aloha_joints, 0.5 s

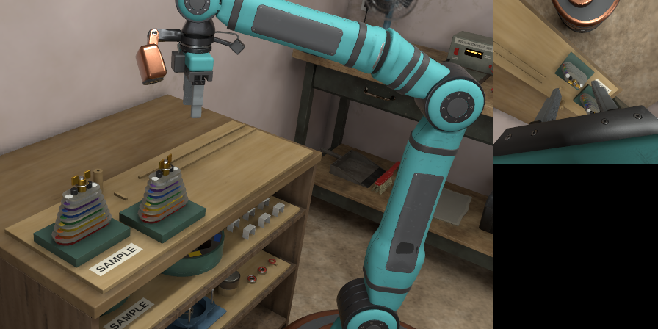R joints -41 -9 88 0 101 -18, 422 312 300, -1 0 -100, -86 52 0, 58. Camera -362 1136 772, 53 -71 -47, -76 -64 10
[-0.712, -0.165, 1.540, 0.003, 1.768, -0.313, 0.53]

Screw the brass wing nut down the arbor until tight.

done
